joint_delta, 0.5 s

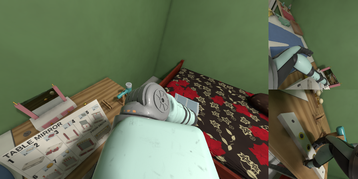R joints -49 24 5 116 -2 -51 54, 100 -480 15, -17 -29 -94, 86 -51 0, 49, tips 13 8 104, 18 70 105, 3 70 105. L joints -1 23 -17 141 27 -56 131, 406 109 363, 48 -88 1, -84 -46 29, 81, tips 13 10 103, 18 -89 104, 3 -89 105. Torso joints 328. Base. Head -80 45. Camera 28 -81 721, 9 -70 -71, -98 -17 5

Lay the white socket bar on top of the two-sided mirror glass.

R499501499500499500501488t500506500i500494500m500494500 B500500500 E500500
